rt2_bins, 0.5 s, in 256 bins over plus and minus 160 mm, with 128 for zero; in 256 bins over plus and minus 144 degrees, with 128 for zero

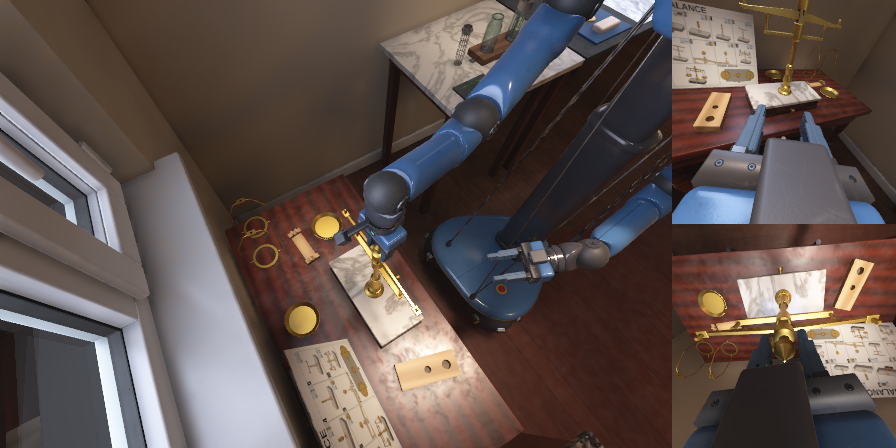R 708 -9 359, -1 0 -100, -12 99 0, 38. L 438 137 208, 88 -42 -21, -43 -90 0, 50. Base. Camera 909 241 1054, -18 -45 -88, -87 48 -6

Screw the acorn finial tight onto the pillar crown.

0 128 129 128 128 128 128 202 128 128 128 128 128 128 167 128 128 128
